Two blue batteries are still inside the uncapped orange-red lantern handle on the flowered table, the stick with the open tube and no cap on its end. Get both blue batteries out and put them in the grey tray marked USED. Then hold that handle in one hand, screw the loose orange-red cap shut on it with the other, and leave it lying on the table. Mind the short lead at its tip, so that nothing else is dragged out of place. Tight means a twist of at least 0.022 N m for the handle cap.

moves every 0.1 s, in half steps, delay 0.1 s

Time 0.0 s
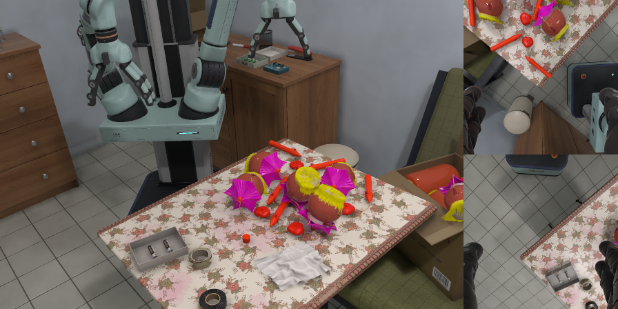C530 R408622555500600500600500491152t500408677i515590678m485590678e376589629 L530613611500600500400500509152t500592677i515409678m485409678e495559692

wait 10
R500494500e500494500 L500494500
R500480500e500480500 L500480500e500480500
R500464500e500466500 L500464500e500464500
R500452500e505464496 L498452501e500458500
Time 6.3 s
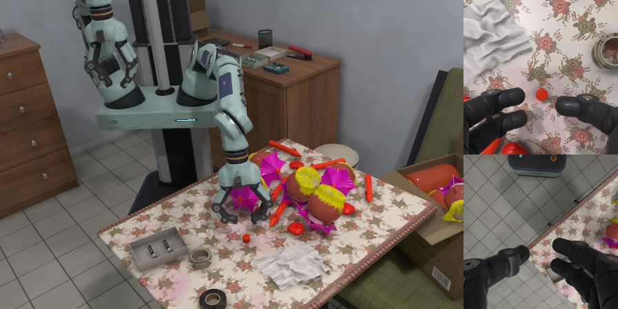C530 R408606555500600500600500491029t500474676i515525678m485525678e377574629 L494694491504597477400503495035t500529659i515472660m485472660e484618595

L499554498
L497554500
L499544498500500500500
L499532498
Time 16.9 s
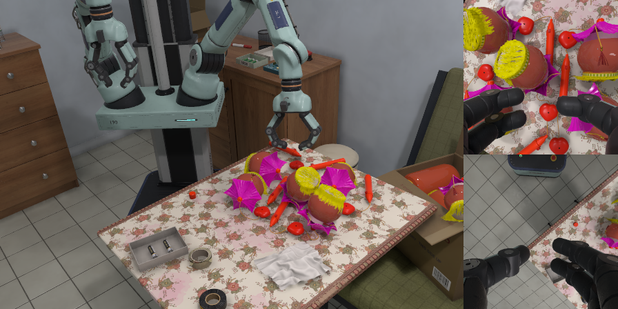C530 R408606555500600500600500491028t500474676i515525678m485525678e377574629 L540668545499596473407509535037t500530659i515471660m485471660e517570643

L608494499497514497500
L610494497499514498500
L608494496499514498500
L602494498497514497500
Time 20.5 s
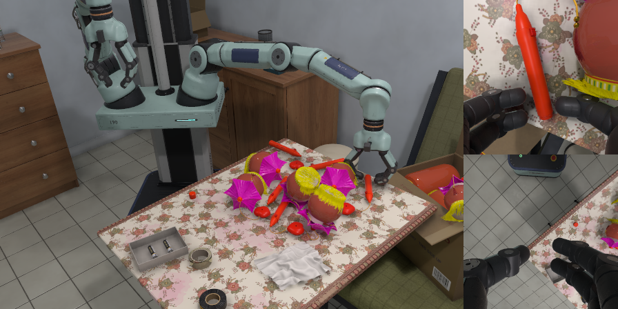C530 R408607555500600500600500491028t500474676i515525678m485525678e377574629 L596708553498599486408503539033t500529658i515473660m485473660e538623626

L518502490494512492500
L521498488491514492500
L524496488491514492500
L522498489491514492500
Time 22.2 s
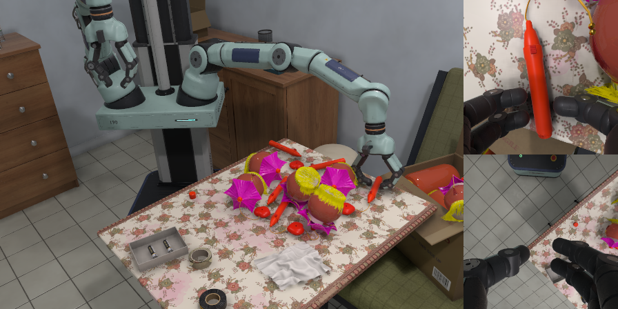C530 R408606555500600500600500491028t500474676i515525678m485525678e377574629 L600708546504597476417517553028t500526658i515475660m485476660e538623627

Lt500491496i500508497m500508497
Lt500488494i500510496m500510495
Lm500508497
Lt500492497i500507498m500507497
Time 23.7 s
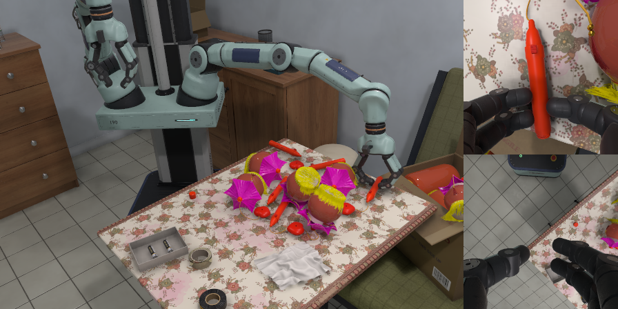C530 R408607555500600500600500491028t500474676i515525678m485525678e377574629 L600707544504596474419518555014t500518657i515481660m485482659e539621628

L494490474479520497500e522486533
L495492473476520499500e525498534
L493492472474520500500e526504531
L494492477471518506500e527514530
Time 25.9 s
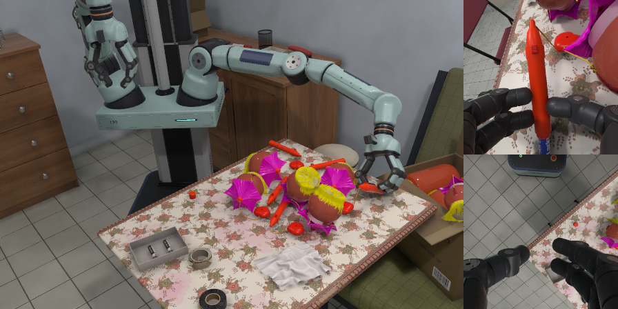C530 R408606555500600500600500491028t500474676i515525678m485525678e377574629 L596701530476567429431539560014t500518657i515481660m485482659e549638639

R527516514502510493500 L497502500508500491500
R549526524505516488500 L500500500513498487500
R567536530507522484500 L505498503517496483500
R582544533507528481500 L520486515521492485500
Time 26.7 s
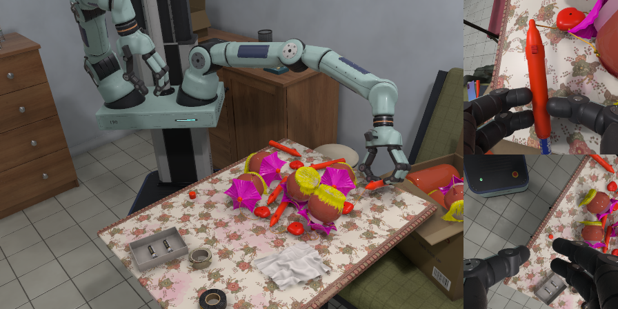C530 R435621565521597506590483461028t500474676i515525678m485525678e373566636 L603697536494584445428535561014t500518657i515481660m485482659e546623637

R589536525508530475500 L498472525521472503500
R588534521508530475500 L480476519521468506500
R587534517506532476500 L469478513519468507500
R584532514508532478500 L463482512519468507500
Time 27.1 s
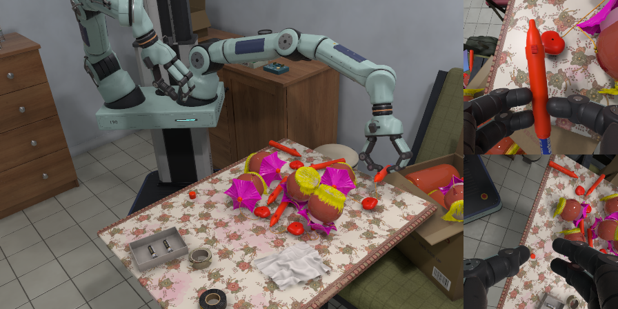C530 R454629570538592506576472441028t500474676i515525678m485525678e374565637 L603692542502591458415524548014t500518657i515481660m485482659e542611636

R584530511509530477500 L462480511518468509500
R580530506508530475500 L461480506516468510500
R579528505506530476500 L461480503515468511500
R578526503506530476500 L460480505515468511500
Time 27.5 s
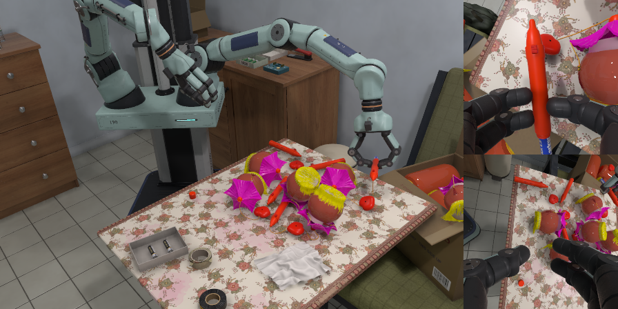C530 R472635572553585502555467424028t500474676i515525678m485525678e377566637 L595688544504595469405513528014t500518657i515481660m485482659e536603632

R575526500508530475500 L460482502514466514500
R571524495508532475500 L460482499514466514500
R570524494508532478500 L461482496513468515500
R567524494508530478500 L462482495510468515500
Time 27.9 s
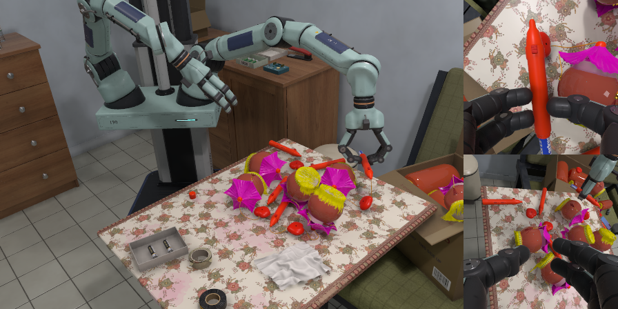C530 R488640572565575494531466411028t500474676i515525678m485525678e381568637 L586684544501598479400502504014t500518657i515481660m485482659e531602628

R565524490506530476500 L462484495510466515500
R559522487506532476500 L461484491510466515500
R558520486508532478500 L463482489508468516500
R554520484508530478500 L465482490507468518500
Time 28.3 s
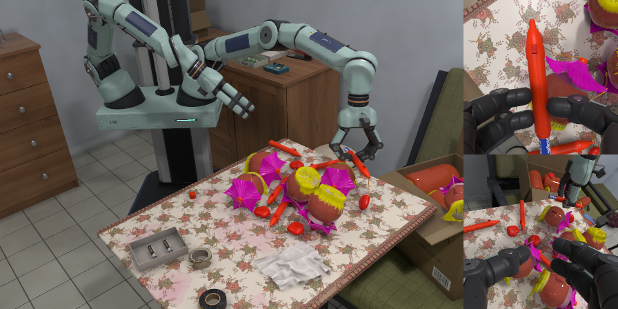C530 R502645570574565482505469405028t500474676i515525678m485525678e386572635 L578680543494599485403491479014t500518657i515481660m485482659e528605623

R550524482506530476500 L466484487504466517500i500511493m500508497
R546524480506532476500 L464484485504466517500
R543522480508532478500 L466484484504468517500
R540524480508530478500 L466486484503468516500
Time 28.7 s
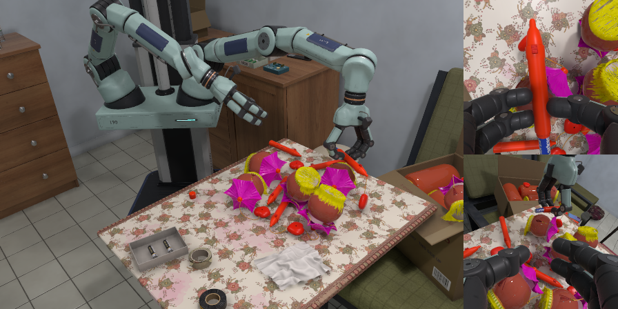C530 R513649566578555469479477405028t500474676i515525678m485525678e391578632 L571677540485598486413481455014t500518657i515481659m485482660e527609620

R536524478506530476500 L465486482504468515500
R529524479506532476500 L456490487509468514500
R529524479508532478500 L449500488513470513500
R527526480508530478500 L445504491515472511500
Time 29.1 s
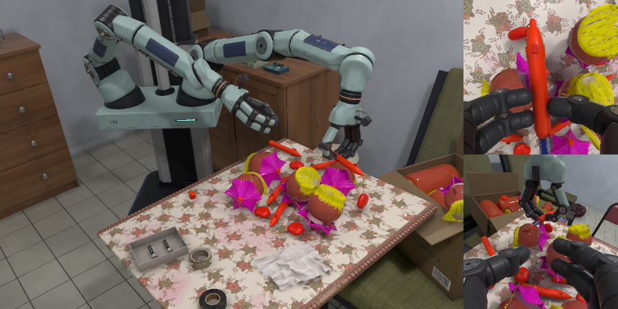C530 R520655561577545455455488411028t500474676i515525678m485525678e394588626 L562675537478597486428475435014t500518657i515481659m485482660e524609617

R525528477506528479500e513568466 L445506491515474508500
R525530474504522483500 L458506493514482507500
R531528474504514489500 L473504496509488505500
R535526473 L486502499
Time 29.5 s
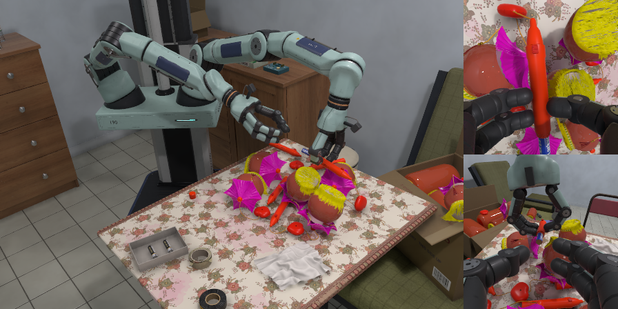C530 R526660556573538444439499420028t500474676i515525678m485525678e399600622 L552676535475596492441478422014t500518657i515481659m485482660e521610614

R535526473
R526520478
R518514485
hold
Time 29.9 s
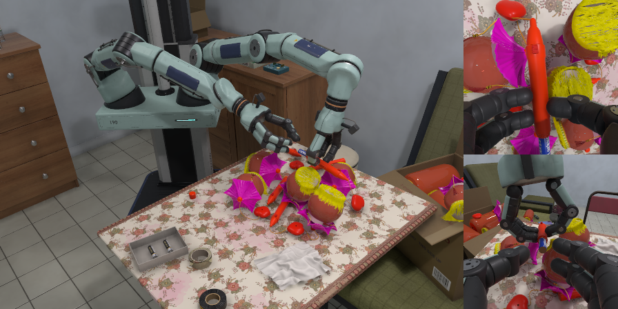C530 R533665551573538443438500421028t500474676i515525678m485525678e406607624 L551676535474596493443479421014t500518657i515481659m485482660e520610614

hold
R500500500
hold
hold
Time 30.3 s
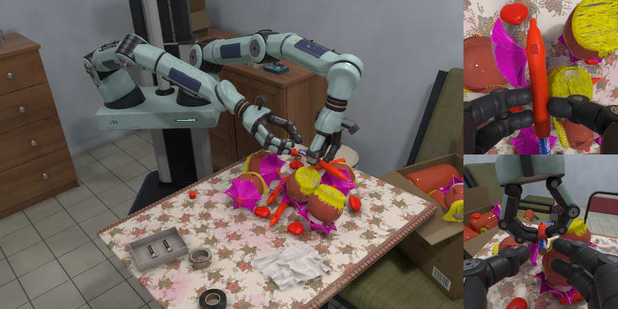C530 R533666550573537443438500421028t500474676i515525678m485525678e407608624 L551676535474596493443479421014t500518657i515481659m485482660e520610614

hold
hold
hold
hold
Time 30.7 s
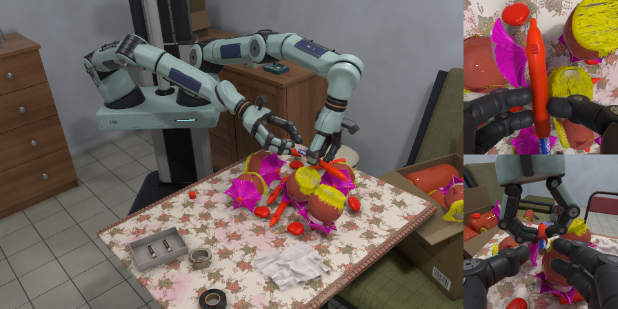C530 R533666550573537443438500421028t500474676i515525678m485525678e407608624 L551676535474596493443479421014t500518657i515481659m485482660e520610614

hold
hold
hold
hold
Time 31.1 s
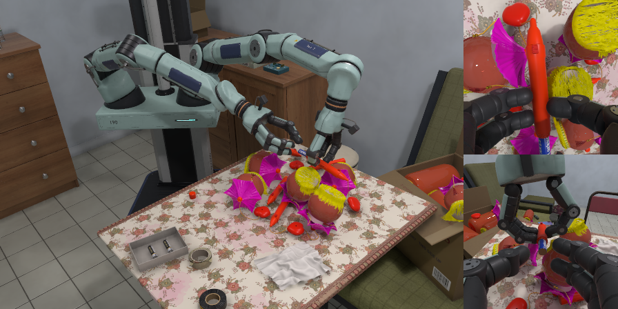C530 R533666550573537443438500421028t500474676i515525678m485525678e407608624 L551676535474596493443479421014t500518657i515481659m485482660e520610614

R503504497
R509510492
R515514487
R518514485
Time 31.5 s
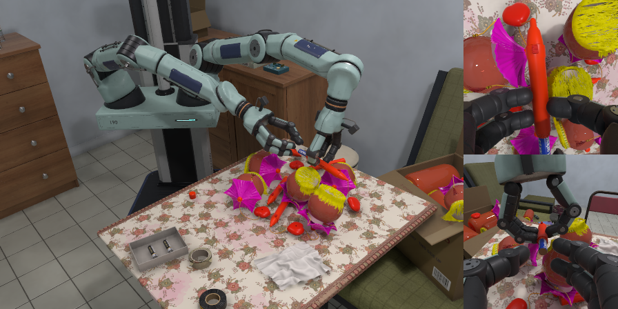C530 R535667549573537443438500421028t500474676i515525678m485525678e409610625 L551676535474596493443479421014t500518657i515481659m485482660e520610614

R518514485
R517510486
R514506489 L500500500
R509502492
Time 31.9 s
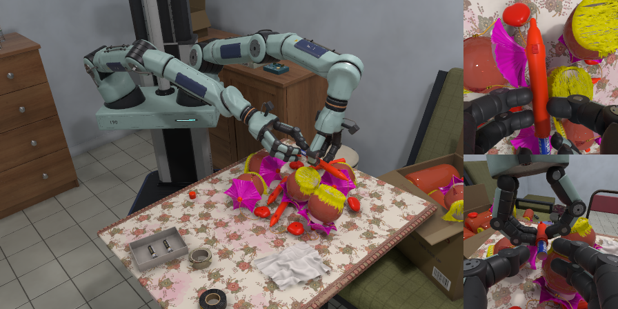C530 R539670546573537443438500421028t500474676i515525678m485525678e415615628 L551676535474596493443479421014t500518657i515481659m485482660e520610614

R505502496
hold
hold
Rt500501500i500499500m500499500
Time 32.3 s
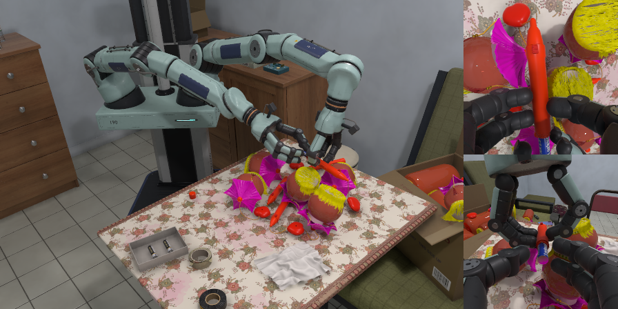C530 R540670545573537443438500421028t500474676i515525678m485525678e417616629 L551676535474596493443479421014t500518657i515481659m485482660e520610614

Rt500505500i500495500m500495500
hold
Rt500505500
Rt500505500i500495500m500495500
Rt500505500
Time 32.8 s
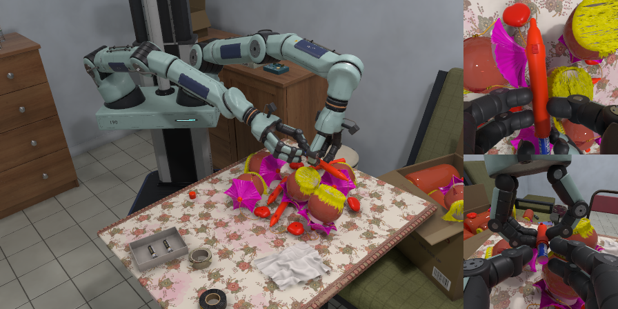C530 R540670545573537443438500421019t500479676i515520678m485520678e417616629 L551676535474596493443479421014t500518657i515481659m485482660e520610614

Rt500505500i500495500m500495500
Rt500505500i500495500m500495500 Lt500490496m500509496
Rt500505500i500495500m500495500
Rt500505500i500495500m500495500
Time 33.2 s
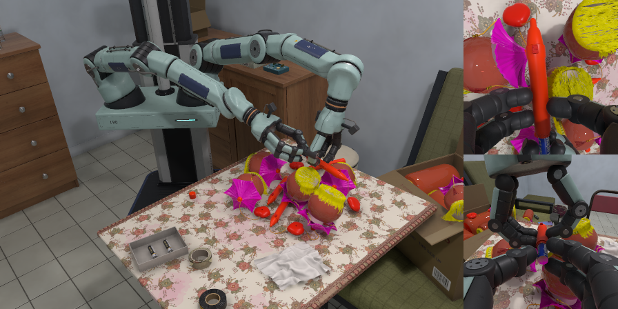C530 R540670545573537443438500421007t500485676i515515678m485515678e417616629 L551676535474596493443478421014t500518658i515482659m485482660e520610614

Rt500505500i500495500m500495500
Rt500499500i500495500m500495500
Ri500500499m500495500
Rt500505497i500497498m500497498
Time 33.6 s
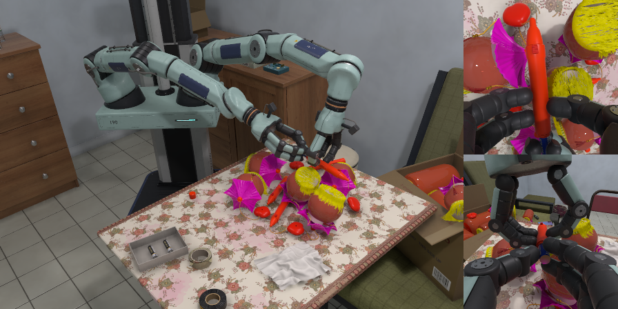C530 R540670545573537443438500421002t500487677i515511679m485511679e417616629 L551676535474596493443479421014t500518658i515482659m485482660e520610614

Rt500512495i500495497m500496497
Rt500511496i500494498m500496497
hold
hold
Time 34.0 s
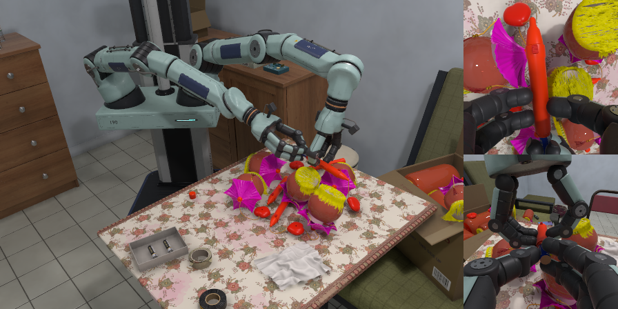C530 R540670545573537443438500421000t500489676i515510677m485510677e417616629 L551676535474596493443478421014t500518658i515482659m485482660e520610614

Rm500495498
Rt500508497
Ri500494498m500494498
hold
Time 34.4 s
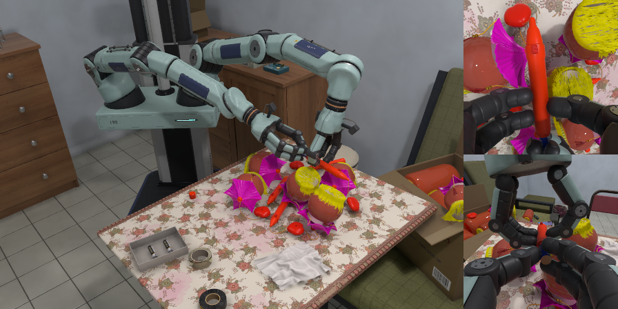C530 R540670545573537443438500421000t500490676i515510678m485510677e417616629 L551676535474596493443479421014t500518658i515482659m485482660e520610614

hold
Rt500509496
hold
Ri500494497
Rm500493497
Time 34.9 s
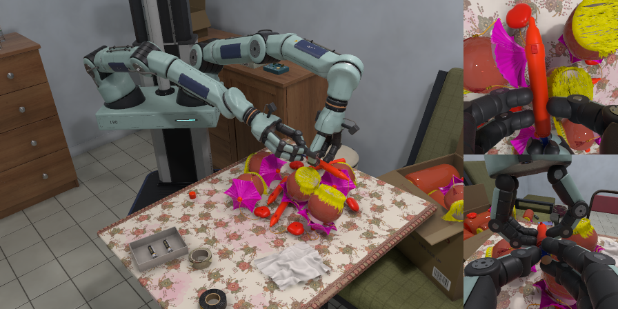C530 R540670545573537443438500421000t500490676i515510678m485510678e417616629 L551676535474596493443479421014t500518658i515482659m485482660e520610614

Rt500509496i500493497
hold
Rt500510496 Lt500490495i500510495m500509495
Rm500492497
R497498503
R491496505
